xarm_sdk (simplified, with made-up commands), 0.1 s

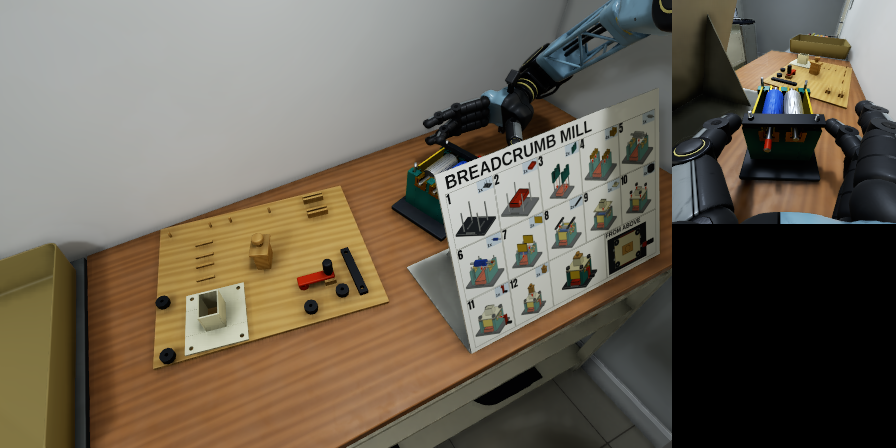R 715 -217 117, -24 93 -29, 97 25 1, 116, tips 0 -71 176, 30 100 174, 0 68 179, -30 103 173. Base. Camera 220 311 653, 62 -25 -74, -45 -89 -8
arm.set_servo_cartesian([714.5, -217.0, 116.9, 178.6, -73.4, 106.0])
arm.set_gripper_position(647)
arm.move_thumb(0.0, -71.3, 176.0)
arm.move_index(30.3, 100.4, 173.7)
arm.move_middle(0.0, 68.0, 178.8)
arm.move_ring(-30.3, 102.8, 172.9)
base.move(0.0, 0.0, 0.0)

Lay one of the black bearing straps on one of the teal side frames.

arm.set_servo_cartesian([713.8, -215.1, 117.7, 178.6, -73.4, 106.0])
arm.set_gripper_position(643)
arm.move_thumb(0.0, -71.3, 175.0)
arm.move_index(30.3, 124.9, 157.0)
arm.move_middle(0.0, 65.0, 177.8)
arm.move_ring(-30.3, 124.3, 156.9)
